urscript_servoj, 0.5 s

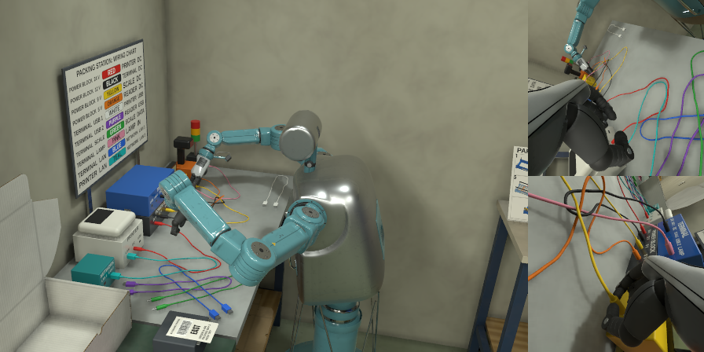R joints 114 55 -100 75 126 -57 -81, 650 -306 30, 33 -3 -94, 10 100 0, 1, tips 18 34 106, 19 56 109, 6 45 63. L joints 125 76 -78 101 126 -86 -61, 484 331 197, 27 0 -96, 0 100 0, 12, tips 18 -28 106, 18 -66 107, 7 -43 74. Torso joints 143. Base. Camera -11 1639 974, 17 -90 -40, -98 -20 4
servoj([1.9828, 0.9607, -1.7524, 1.3151, 2.1942, -0.9969, -1.4201]) # right
rq_move(253) # right
set_thumb([0.018, 0.034, 0.106]) # right
set_index([0.019, 0.056, 0.109]) # right
set_middle([0.006, 0.045, 0.063]) # right
servoj([2.1739, 1.3281, -1.3563, 1.7662, 2.2039, -1.5073, -1.0672]) # left
rq_move(224) # left
set_thumb([0.018, -0.028, 0.106]) # left
set_index([0.018, -0.066, 0.107]) # left
set_middle([0.007, -0.043, 0.074]) # left
set_torso([0.143])
set_base([0.000, 0.000, 0.0000])

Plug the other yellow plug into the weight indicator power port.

servoj([1.9635, 0.9485, -1.7446, 1.2893, 2.2061, -0.9978, -1.4544]) # right
rq_move(255) # right
set_thumb([0.019, 0.041, 0.103]) # right
set_index([0.020, 0.048, 0.104]) # right
rq_move(223) # left
set_index([0.017, -0.067, 0.107]) # left
set_base([0.000, 0.000, 0.0001])
